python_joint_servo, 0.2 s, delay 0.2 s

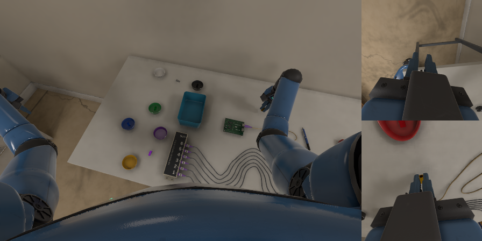R joints 33 31 66 2 -100 27, 523 -497 44, -3 7 -100, -87 -49 -1, 9. L joints 42 42 70 0 -107 11, 526 620 181, 8 7 -99, 80 -60 2, 19. Torso joints 695. Base. Head -6 62. Camera 95 -8 802, 47 -5 -88, -10 -99 0
right.servo_j([0.583, 0.535, 1.155, 0.041, -1.747, 0.477])
right.gripper.move(0.009)
left.servo_j([0.740, 0.738, 1.226, 0.004, -1.859, 0.190])
left.gripper.move(0.019)
torso.move(0.695)
base.move(0.000, 0.000, 0.000)
head.move(-0.104, 1.082)

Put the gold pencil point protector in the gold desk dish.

right.servo_j([0.466, 0.308, 1.603, 0.053, -1.893, 0.559])
right.gripper.move(0.000)
left.servo_j([0.739, 0.737, 1.227, 0.003, -1.860, 0.190])
head.move(-0.101, 1.082)
